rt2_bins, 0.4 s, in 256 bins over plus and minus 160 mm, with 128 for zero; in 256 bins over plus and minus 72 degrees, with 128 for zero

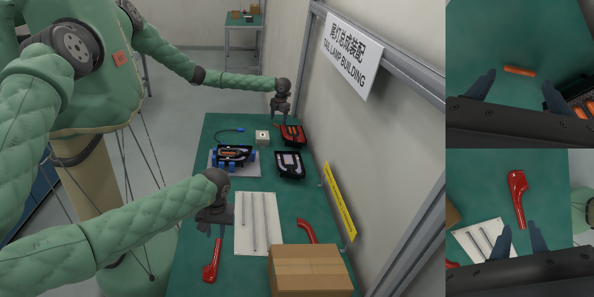R 492 -407 918, 0 0 -100, -100 8 0, 30. L 797 434 849, 0 0 -100, 61 -79 0, 82. Base. Camera 537 -925 1616, -3 81 -58, 100 4 0

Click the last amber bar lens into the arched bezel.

0 128 128 128 128 128 128 185 129 128 114 128 128 129 65 128 128 128
